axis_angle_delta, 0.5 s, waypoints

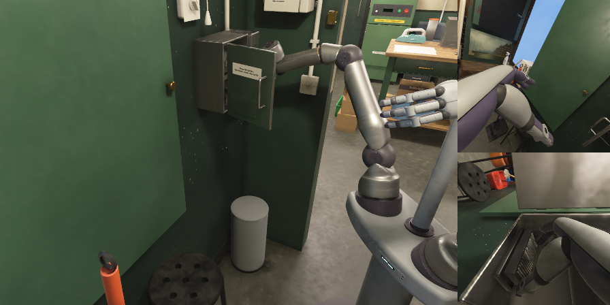R 511 -602 1136, 62 -43 -66, 62 78 8, 103, tips 16 -9 136, 28 114 137, 6 106 138, -16 103 134. L 262 75 1315, 48 -76 -44, -86 -50 -9, 106, tips 17 12 136, 28 -115 137, 5 -116 138, -18 -116 134. Camera 760 614 1563, -18 -84 -51, -98 21 0

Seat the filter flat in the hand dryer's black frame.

right position: 0.2 -0.2 -0.9; rotation: -0.99 0.14 -0.03 0.4; gripper: 8.8; thumb: 0.1 0.8 0.2; index: -0.1 -0.9 0.1; middle: 0.0 0.0 0.0; ring: 0.0 0.0 0.0
left position: 0.0 0.0 0.0
